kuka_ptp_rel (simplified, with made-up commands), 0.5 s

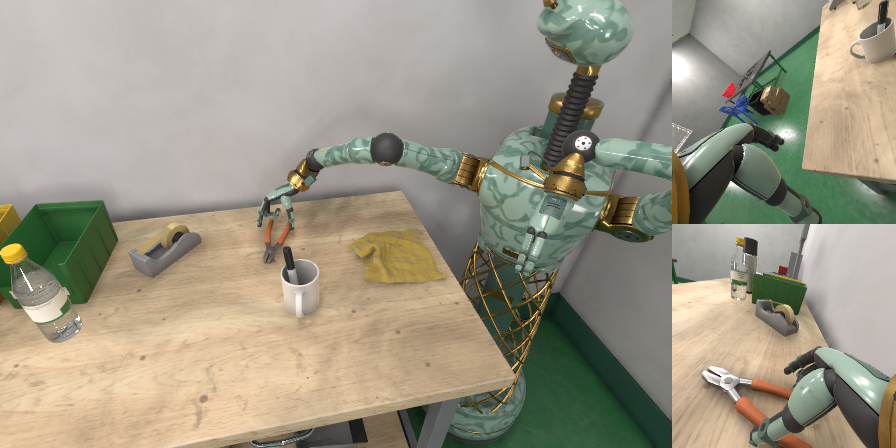R joints 121 30 -69 80 -72 54 128, 371 -558 858, 45 22 -86, 44 -90 0, 51, tips 12 -4 104, 13 82 105, 5 36 62. L joints 146 21 85 111 107 86 -91, 325 22 1016, 0 0 -100, -100 0 0, 81, tips 13 10 103, 18 -89 104, 3 -89 105. Torso joints 564. Camera 963 15 1495, -66 -43 -62, -55 84 1

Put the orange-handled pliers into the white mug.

R: PTP_REL {A1 -3.85, A2 1.83, A3 2.62, A4 -0.49, A5 3.94, A6 0.48, A7 -3.73}
L: PTP_REL {A1 0.04, A2 0.14, A3 0.03, A4 0.03, A5 0.04, A6 0.04, A7 -0.08}
